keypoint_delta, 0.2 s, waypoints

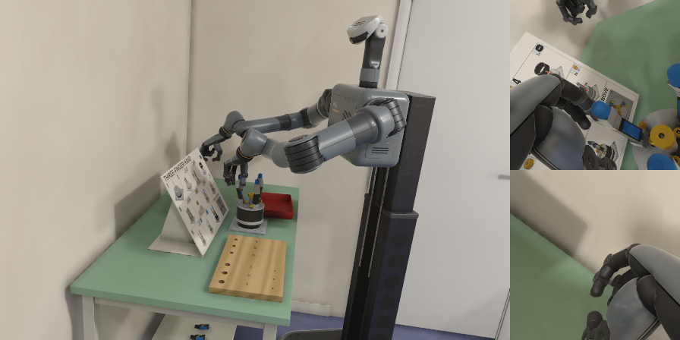R -164 510 1792, 1 100 0, -99 1 16, 7, tips 17 30 107, 25 63 109, 6 44 75, -13 40 67. L -31 501 1473, 0 100 -1, 61 0 -79, 48, tips 16 -15 124, 26 -79 125, 6 -79 125, -13 -40 66. Base. Camera 679, 2 29 96, 100 -8 0

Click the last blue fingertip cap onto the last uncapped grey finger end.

R500500500t500500500i500500500m500500500r500500500 L500516500497500504502500497t500500500i500500500r500500500 B500500500
